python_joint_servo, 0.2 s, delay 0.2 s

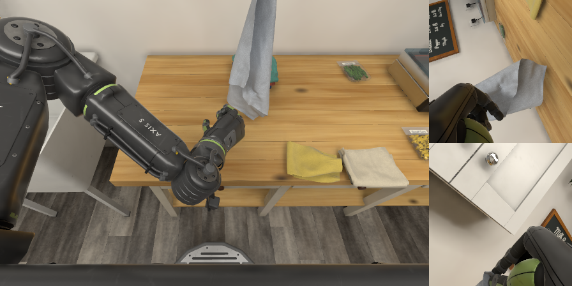R joints 125 18 -95 97 40 -105 89, 583 -94 1358, 64 -32 -70, 63 -30 71, 0, tips 15 38 126, 17 51 125, 6 45 63, -10 43 56, -22 42 51. L joints 96 10 -120 132 6 -96 44, 437 -8 1032, 86 32 -39, -36 93 -3, 23, tips 15 -20 124, 15 -74 125, 6 -44 74, -10 -40 66, -21 -39 59. Torso joints 469. Base. Head 0 56. Camera 107 0 1426, 55 0 -83, 0 -100 0
right.servo_j([2.178, 0.306, -1.657, 1.687, 0.699, -1.824, 1.555])
right.gripper.move(0.000)
right.move_thumb(0.015, 0.038, 0.126)
right.move_index(0.017, 0.051, 0.125)
right.move_middle(0.006, 0.045, 0.063)
right.move_ring(-0.010, 0.043, 0.056)
right.move_little(-0.022, 0.042, 0.051)
left.servo_j([1.677, 0.179, -2.096, 2.306, 0.101, -1.678, 0.774])
left.gripper.move(0.023)
left.move_thumb(0.015, -0.020, 0.124)
left.move_index(0.015, -0.074, 0.125)
left.move_middle(0.006, -0.044, 0.074)
left.move_ring(-0.010, -0.040, 0.066)
left.move_little(-0.021, -0.039, 0.059)
torso.move(0.469)
base.move(0.000, 0.000, 0.000)
head.move(-0.001, 0.977)

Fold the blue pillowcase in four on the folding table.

right.servo_j([2.125, 0.301, -1.684, 1.729, 0.672, -1.867, 1.638])
right.move_thumb(0.017, 0.060, 0.118)
right.move_index(0.020, 0.032, 0.118)
right.move_little(-0.021, 0.042, 0.050)
left.servo_j([1.617, 0.118, -2.048, 2.245, 0.079, -1.720, 0.680])
left.move_middle(0.006, -0.043, 0.074)
left.move_ring(-0.010, -0.040, 0.065)
left.move_little(-0.021, -0.039, 0.060)
torso.move(0.471)
head.move(0.000, 0.977)
